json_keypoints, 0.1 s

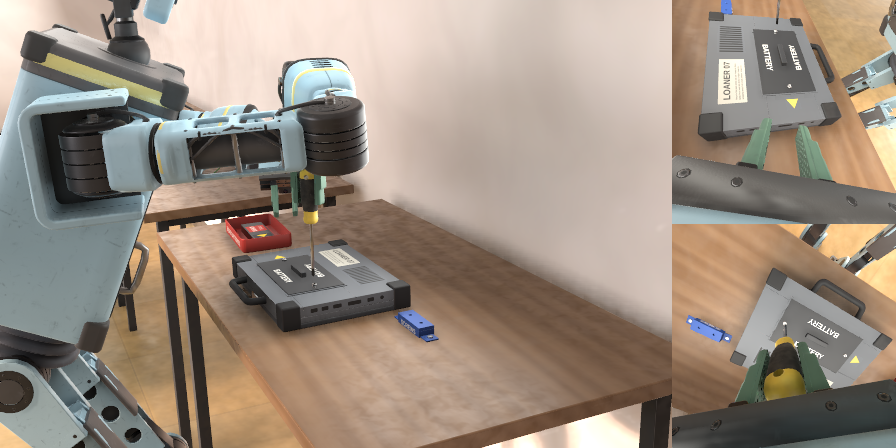R 389 -22 220, -3 -3 -100, -80 61 0, 33. L 381 279 118, -11 -76 -64, -99 15 -1, 30. Base. Camera 172 -1446 584, 18 94 -28, 98 -20 -5
{"right": {"points": [391.7, -18.3, 340.4, 409.4, -37.6, 220.4, 367.6, -5.7, 220.6]}, "left": {"points": [395.1, 370.3, 195.8, 356.7, 283.4, 118.3, 406.2, 275.6, 118.6]}, "base": [0.0, 0.0, 0.000]}

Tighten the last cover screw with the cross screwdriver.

{"right": {"points": [392.0, -18.0, 340.3, 396.7, -27.5, 220.4, 380.6, -15.3, 220.5]}, "left": {"points": [395.0, 370.2, 195.9, 356.6, 283.3, 118.4, 406.1, 275.5, 118.8]}}
